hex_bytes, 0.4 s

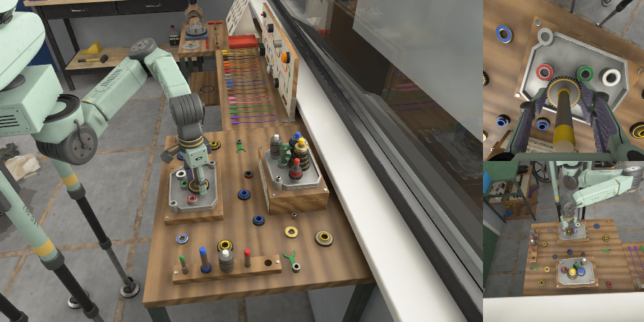R -147 639 665, 0 100 0, -47 0 88, 57. Base. Camera 708, -2 65 76, 100 3 0

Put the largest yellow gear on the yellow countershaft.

7FF7FE80A8017FF7EE669800800800
